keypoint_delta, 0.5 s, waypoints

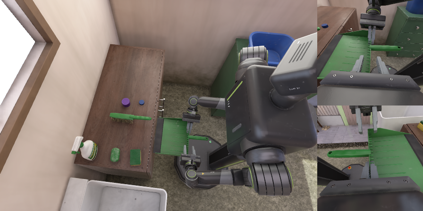R 219 1134 347, -12 62 -78, -99 -4 12, 3. L 206 1095 229, 8 52 85, 99 4 -12, 38. Camera 2028, 2 90 43, 100 -2 0

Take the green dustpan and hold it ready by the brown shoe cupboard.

R499499499497500501506501500 L502538515498503499498502498
